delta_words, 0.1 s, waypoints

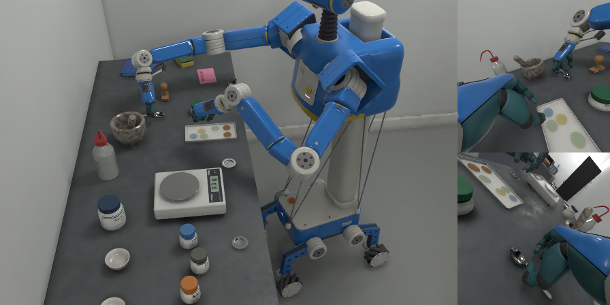R -348 1154 1630, 0 100 0, 14 0 -99, 13, tips 17 27 106, 17 67 108, 6 44 74. L -132 1072 1472, -15 89 43, 98 8 18, 14, tips 15 -27 124, 15 -67 125, 6 -44 74. Base. Camera 1176, -2 64 77, 100 3 0

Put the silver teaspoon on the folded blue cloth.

R right 1 up 1 near 2 tipaway 0 open 1t500500500i500500500m500500500 L right 1 near 2 open 1t500500500i500500500m501499499 B501500504
